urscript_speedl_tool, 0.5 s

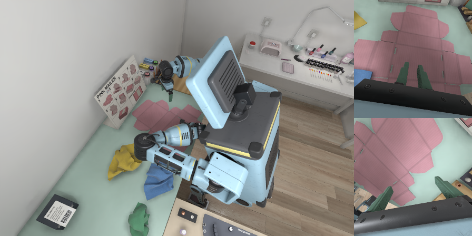R -2 882 796, 5 100 -6, -45 7 89, 110. L 83 949 551, -49 76 43, 66 0 75, 23. Base. Camera 1037, 6 82 56, 100 -8 0

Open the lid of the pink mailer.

speedl(in_tool([0.053, 0.069, 0.159, 0.03, -0.02, -0.47]), a=5) # right
rq_move(0) # right
speedl(in_tool([-0.010, 0.000, 0.010, 0.00, 0.01, 0.00]), a=5) # left
rq_move(254) # left
set_base([0.000, 0.000, 0.000])
